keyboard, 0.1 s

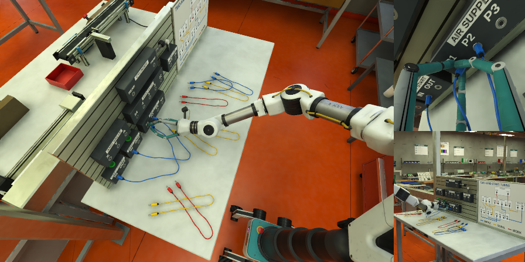R -203 812 482, -95 25 18, 26 96 6, 10, tips 0 -15 200, 4 -8 193, -5 10 197. Base. Camera 899, 2 87 49, 100 -2 0

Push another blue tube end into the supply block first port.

> d4 r2 s2 k1 e1 l1 x2
